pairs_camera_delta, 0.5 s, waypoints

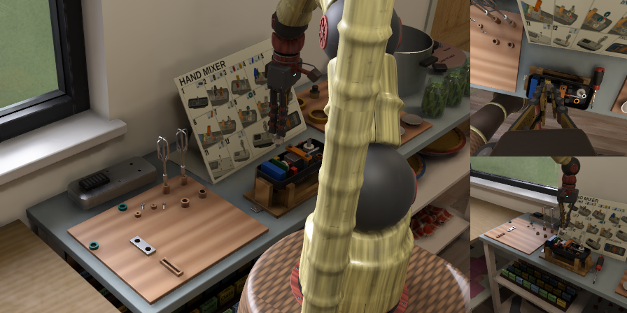R 112 -76 1665, -5 85 52, 51 -43 75, 8. Base. Camera 1038, 5 -84 -55

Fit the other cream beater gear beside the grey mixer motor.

position x=+101 y=-20 z=+29 rotation rx=+1.3 ry=+0.2 rz=-0.2 grip=-2 | base forward=+0 left=+0 turn_left=+0.0
